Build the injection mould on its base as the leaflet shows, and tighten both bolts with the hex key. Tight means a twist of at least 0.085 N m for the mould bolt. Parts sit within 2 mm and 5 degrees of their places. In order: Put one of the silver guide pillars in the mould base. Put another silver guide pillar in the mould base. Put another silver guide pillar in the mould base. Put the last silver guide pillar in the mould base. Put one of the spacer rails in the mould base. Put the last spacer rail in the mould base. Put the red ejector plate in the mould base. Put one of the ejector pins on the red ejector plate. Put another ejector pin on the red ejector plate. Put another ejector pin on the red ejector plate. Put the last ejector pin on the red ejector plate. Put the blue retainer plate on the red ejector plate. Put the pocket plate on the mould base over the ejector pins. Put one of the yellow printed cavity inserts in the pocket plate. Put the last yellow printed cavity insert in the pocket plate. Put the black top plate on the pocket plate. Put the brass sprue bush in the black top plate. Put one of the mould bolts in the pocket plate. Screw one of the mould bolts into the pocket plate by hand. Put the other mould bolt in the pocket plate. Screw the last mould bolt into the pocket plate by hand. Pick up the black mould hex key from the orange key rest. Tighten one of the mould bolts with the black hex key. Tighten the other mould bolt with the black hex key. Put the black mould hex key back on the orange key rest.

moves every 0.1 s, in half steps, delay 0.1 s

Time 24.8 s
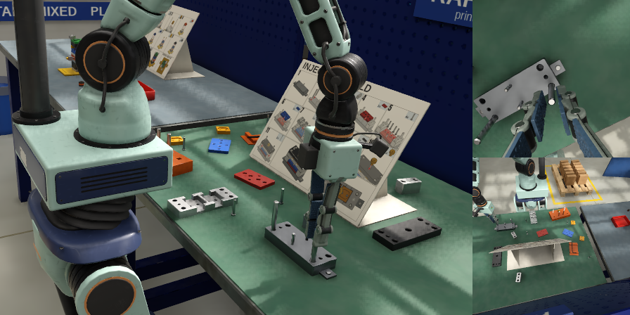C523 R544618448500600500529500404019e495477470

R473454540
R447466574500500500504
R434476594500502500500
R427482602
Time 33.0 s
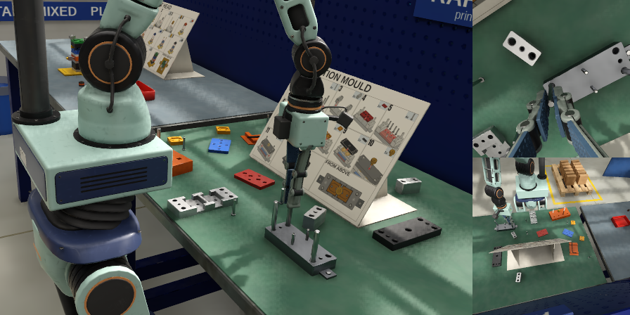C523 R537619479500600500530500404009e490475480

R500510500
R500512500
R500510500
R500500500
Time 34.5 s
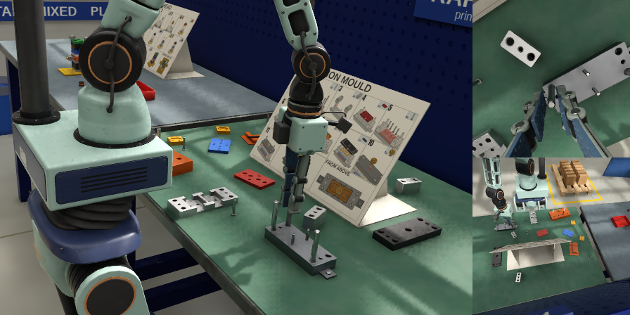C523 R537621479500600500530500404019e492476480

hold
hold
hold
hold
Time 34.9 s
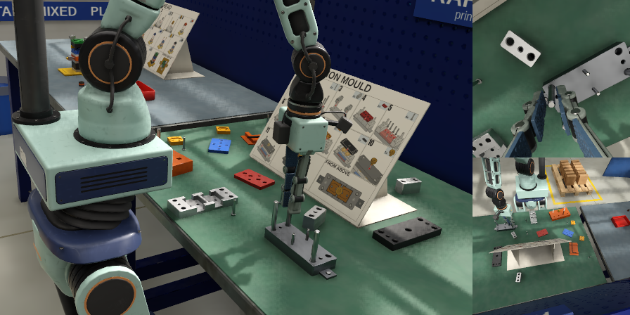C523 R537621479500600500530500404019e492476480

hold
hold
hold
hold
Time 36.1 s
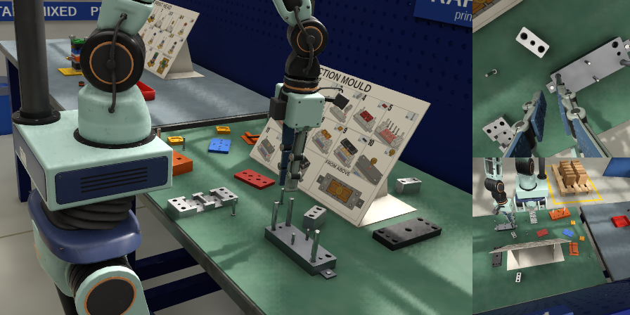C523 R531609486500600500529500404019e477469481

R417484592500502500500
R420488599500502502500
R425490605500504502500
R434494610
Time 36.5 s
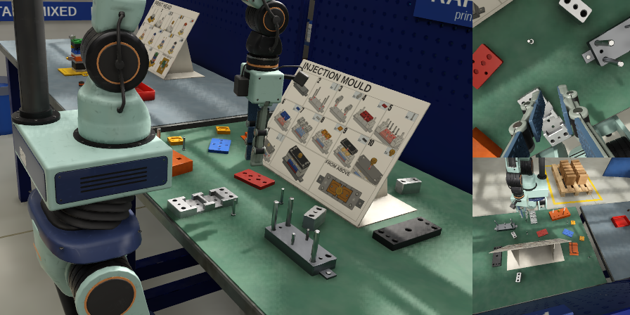C523 R514606507501600499527499404023e464467484

R440498613502502502500
R445500618502504502500
R445502618
R437502615502502502500
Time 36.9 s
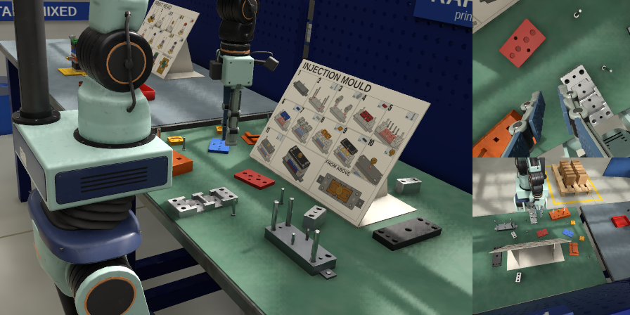C523 R501605532501600499525499403023e464467491

R427502604502502502500
R413500590502502502500
R400500580502504502500
R393500573
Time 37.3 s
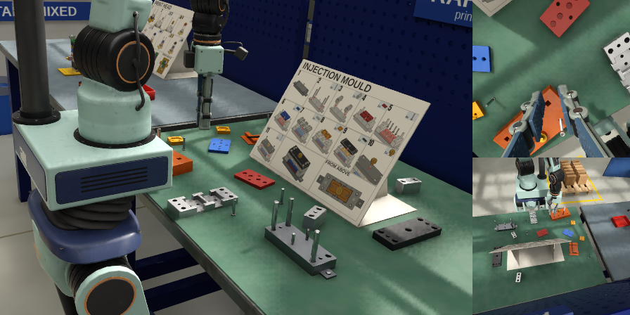C523 R483605553501600499523499403023e463469499

R394502568502502502500
R405510557
R423514546502502502500
R454516530
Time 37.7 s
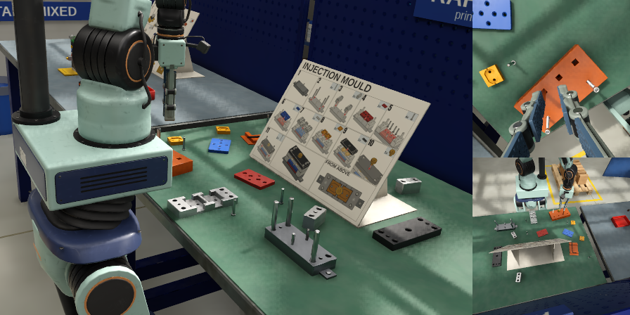C523 R462607566501600500521499402023e460471508

R480516513
R495510505
R498504500500500502500
R500500500
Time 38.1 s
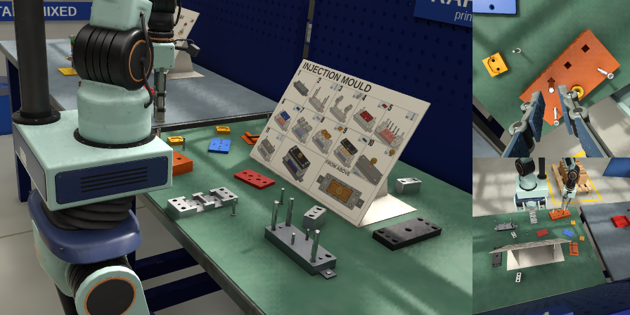C523 R459609567500600500521500402023e460472511

hold
hold
hold
R500506500
R502514500
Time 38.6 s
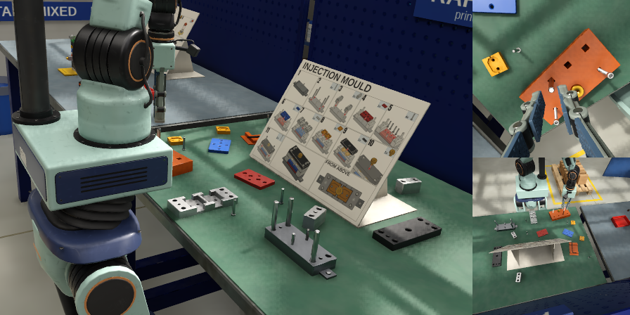C523 R459610567500600500521500402023e461472511

R502526500
R500536500
R500542500
R500540500
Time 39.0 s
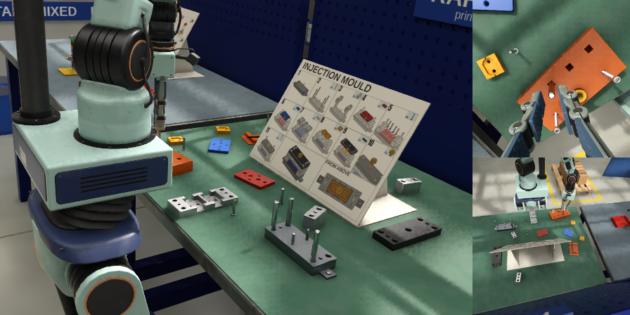C523 R460617567500600500521500402023e462475517

R500530500
R500518498
R500508498
hold
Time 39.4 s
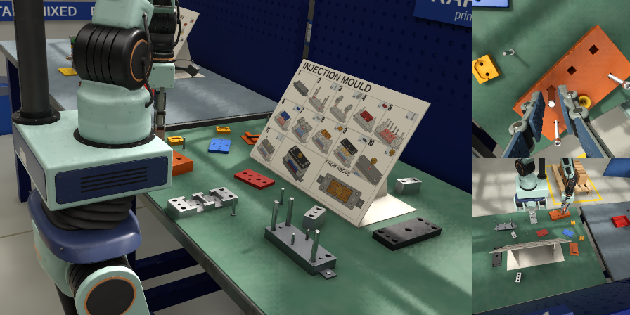C523 R460621567500600500521500402023e463477521

hold
R500500500500500500477
hold
hold
hold
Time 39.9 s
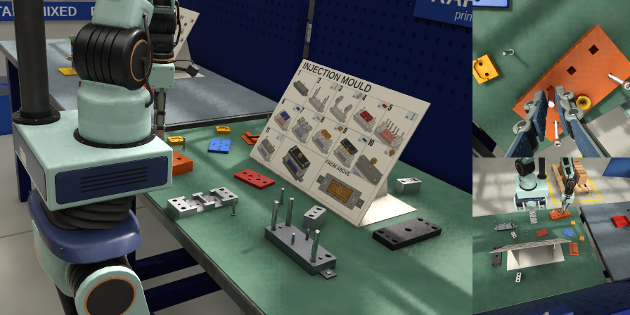C523 R460621567500600500521500402009e463477521

hold
hold
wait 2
R500490500
R500478500
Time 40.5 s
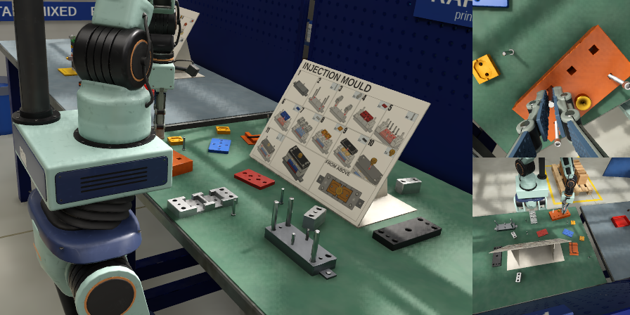C523 R460621567500600500521500402009e463477520

R502460500
R506448497
R526452484
R552464469
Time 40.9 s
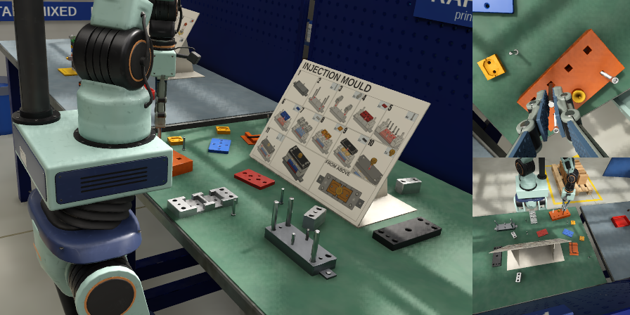C523 R462611566500600500521500402009e462472511

R580480451
R599492439500498500500
R608500433
R610500433500498498500
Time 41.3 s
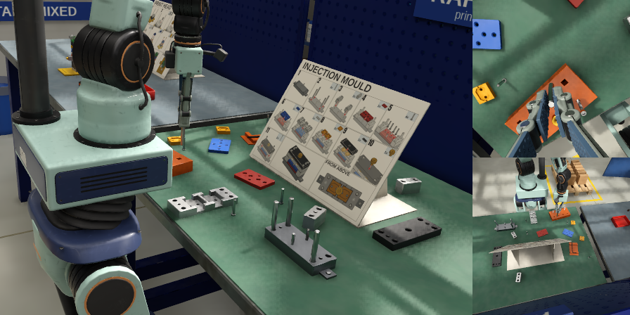C523 R482608553499600501522501402009e465470501

R606500433
R608500433498498498500
R610500433
R608500433498498498500
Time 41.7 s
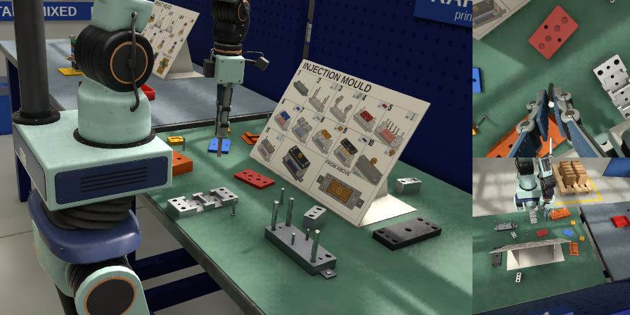C523 R506608538499600500523501403009e472470496

R604500430500496498500
R597500423
R583500408500498498500
R565500397498498498500
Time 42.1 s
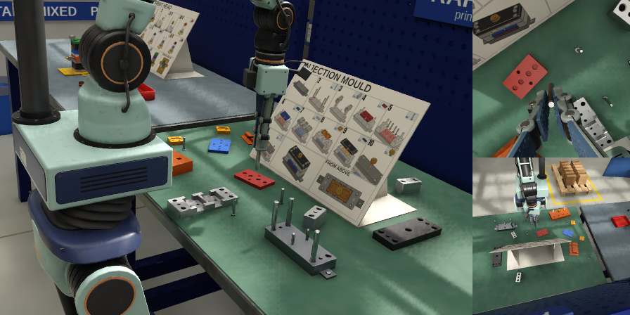C523 R526608520499600501525501403009e479471491

R554500388498498498500
R547500383e514500456
R545500381500498498500
R545500383
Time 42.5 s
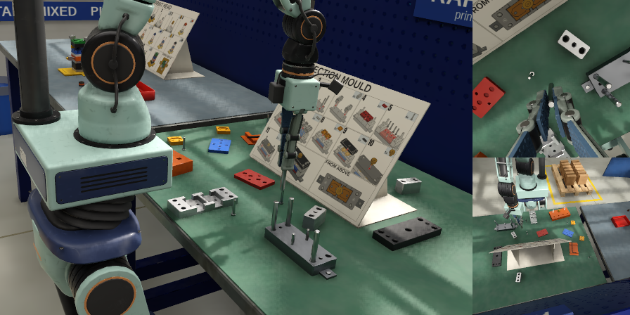C523 R537608495500600501526501404009e482471481

R545500383498498500500
R545500383
R545500381498498498500
R543504385498496498500
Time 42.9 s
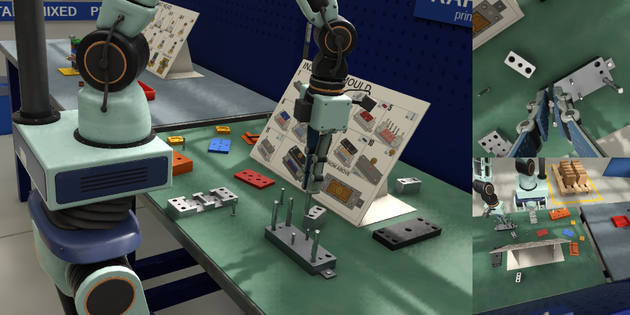C523 R547608469500600501528501404009e488474472

R536516406
R528528434
R515530464
R504524487
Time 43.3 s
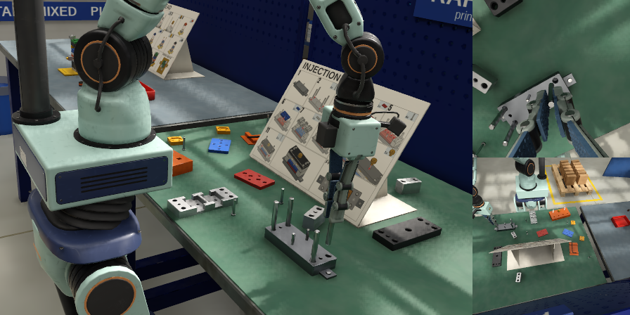C523 R553613453500600501529501404009e495478466

R500512498
hold
hold
R500500500
R500504500
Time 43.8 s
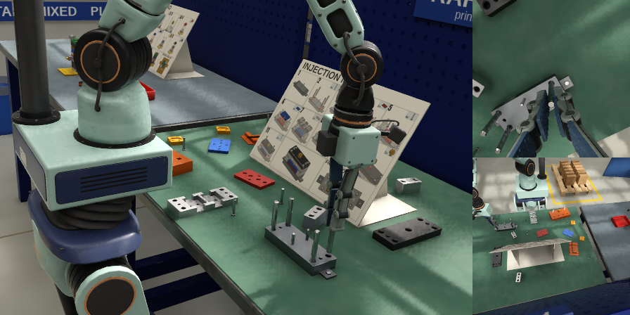C523 R553615453500600500529500404009e496479466

R500506500
R502508500
R500510500
R500510500
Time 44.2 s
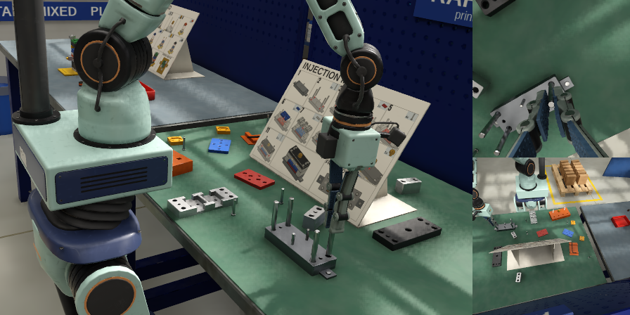C523 R553617452500600500529500404009e498480465

R500510500
R500512500
R500512500
R500510500
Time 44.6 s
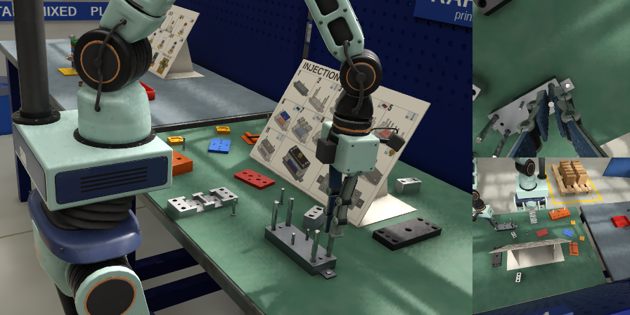C523 R553619452500600500529500404009e499481465

R500510500
R500510500
R500506500
hold
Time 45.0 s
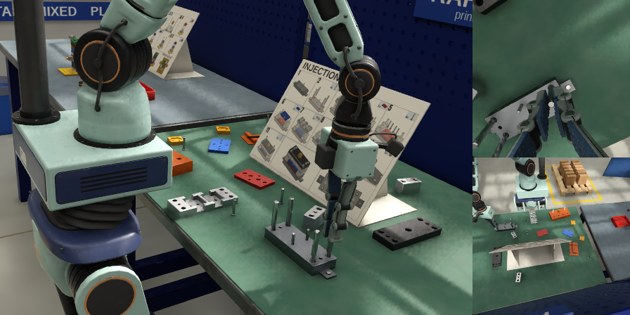C523 R553621452500600500529500404009e500482465

hold
R500500500
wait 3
R500500500500500500510
R500502500
hold
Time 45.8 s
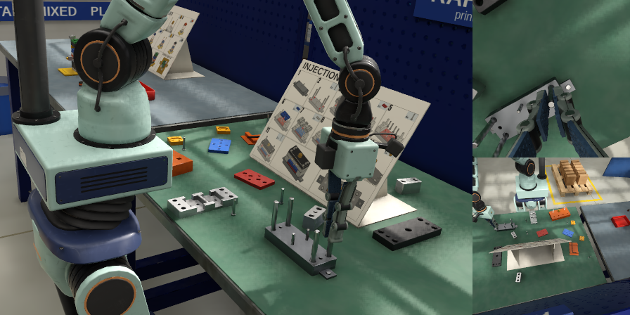C523 R553621452500600500529500404017e500482465

hold
hold
hold
hold
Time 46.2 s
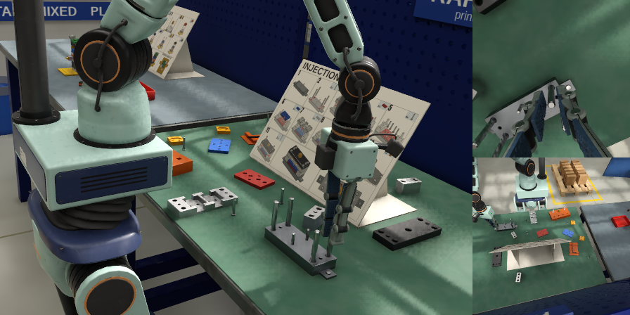C523 R553621452500600500529500404019e500482465

R500492500
R500480500
R500464502
R501452506500496500500
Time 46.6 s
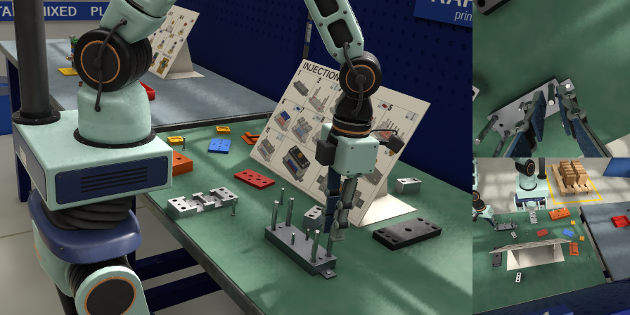C523 R553617453500600500529500404019e498480465

R498450531500484500500
R498458561500470500523
R498472591500458500500
R498490607500450502500
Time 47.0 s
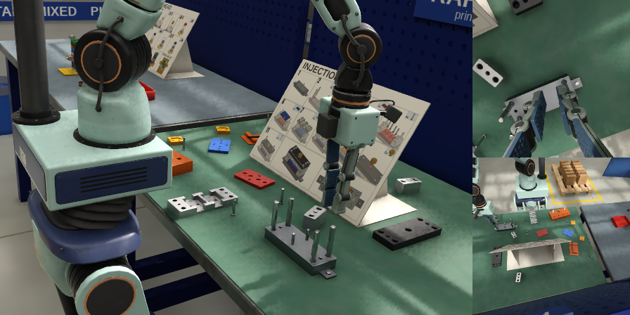C523 R553608465501600500548500412028e491475470

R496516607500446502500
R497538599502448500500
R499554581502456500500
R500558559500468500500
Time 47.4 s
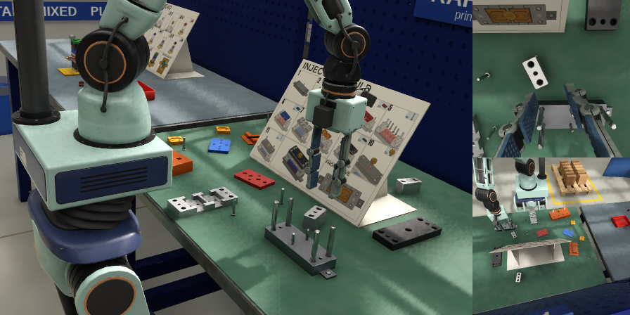C523 R552615486500600500577500437042e496478476

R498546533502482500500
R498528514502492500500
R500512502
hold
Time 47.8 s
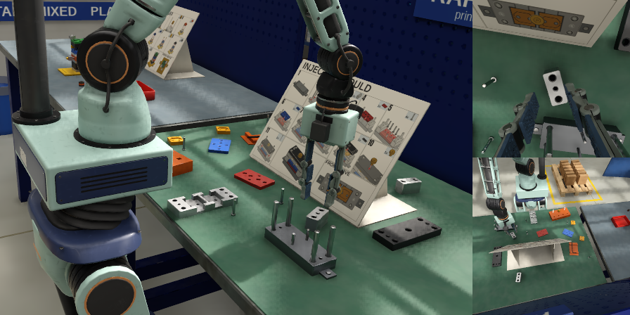C523 R552622491500600500583500444042e502481478

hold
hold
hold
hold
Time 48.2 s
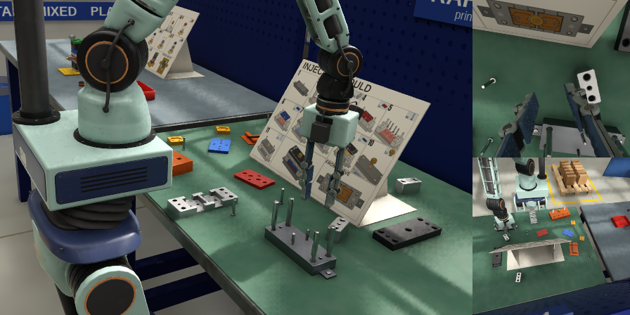C523 R552622491500600500582500443042e502481478

hold
R513492488500498500500
R527484472
R543488456500496500500
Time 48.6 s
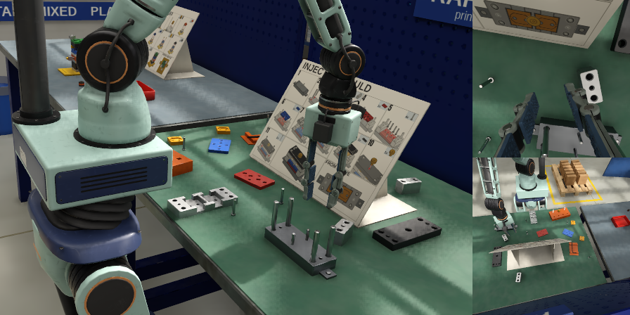C523 R555620488500600500583500444042e502481476

R550500449500496500500
R537510461
R519514479500498498500
R505508493
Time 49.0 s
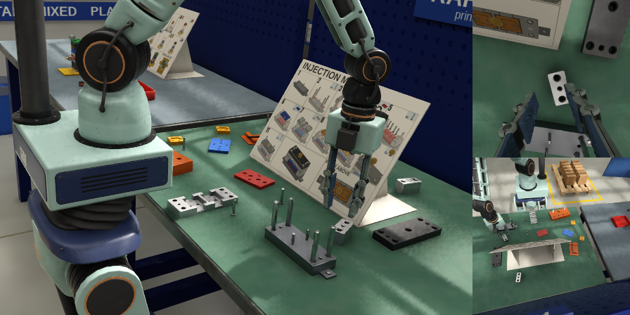C523 R563621480500600501584500446042e506485471

hold
R500500500
hold
R502502500
R504506497
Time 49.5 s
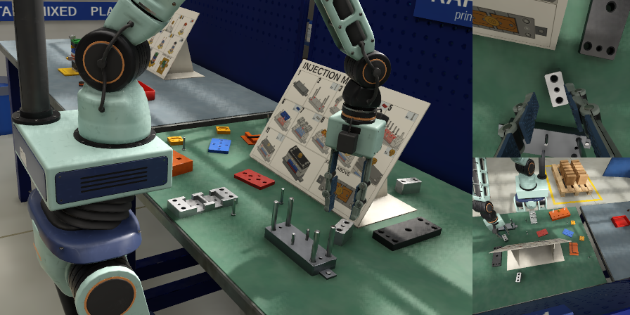C523 R563622479501600500584500446042e506485471

R505510495498502500500
R505520493498504502500
R507532495
R505538495500502500500
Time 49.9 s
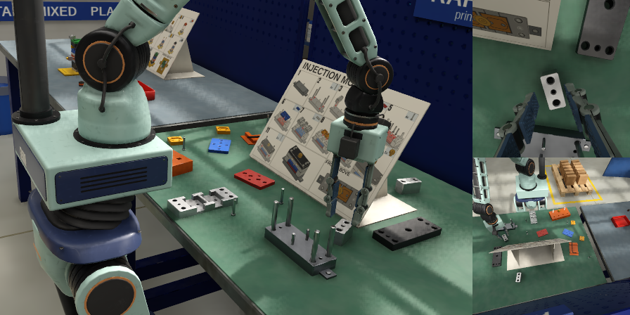C523 R564626478499600499583500445042e510488471

R502536498
R500526500
R500516500
R500508500
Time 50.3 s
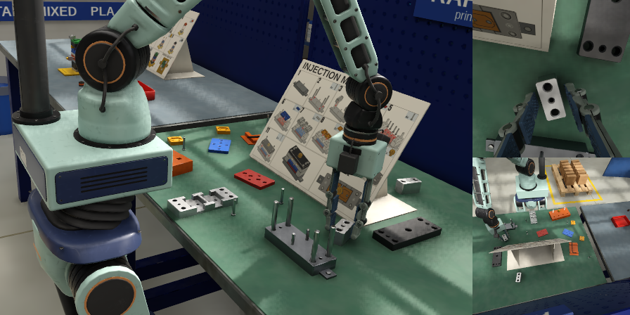C523 R565632478500600499583500444042e513492471

hold
hold
R500500500500500500460
R500500500500500500460
R500500500500500500460
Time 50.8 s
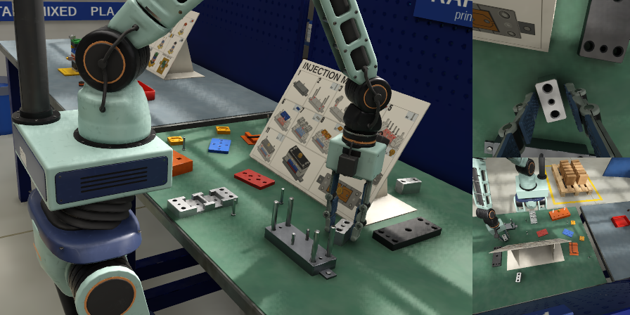C523 R564633478500600499583500444039e514492472

R500500500500500500466
hold
hold
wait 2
R500488500
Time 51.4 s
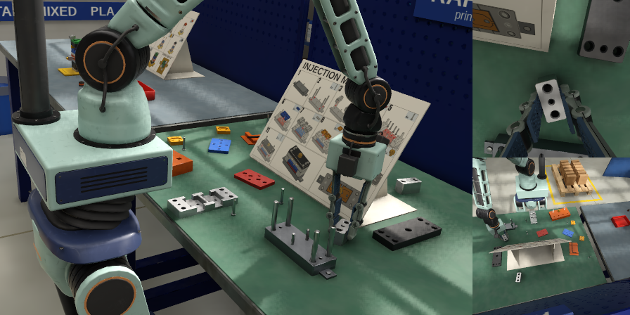C523 R564633478500600499583500444027e514492472

R500474498500502500500
R494448489500506500500
R489424477500512500500
R481406464500520500500
